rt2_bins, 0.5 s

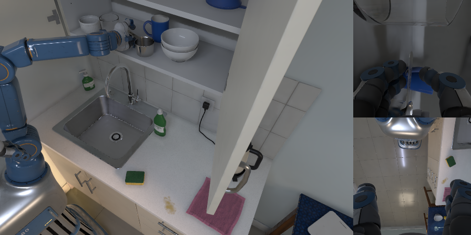R 304 60 593, 0 0 -100, 0 100 0, 115, tips 0 -72 116, 15 70 117, -15 70 117. L 130 715 642, -24 94 -25, -10 23 97, 20, tips 0 23 116, 16 -18 117, -15 -21 117. Camera 806 100 1112, -38 56 -74, 79 60 5

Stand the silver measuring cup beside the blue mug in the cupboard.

0 128 128 128 128 128 128 0 128 128 128 128 128 128 128 128 128 130 104 133 128 128 128 180 128 135 128 128 120 128 128 121 128
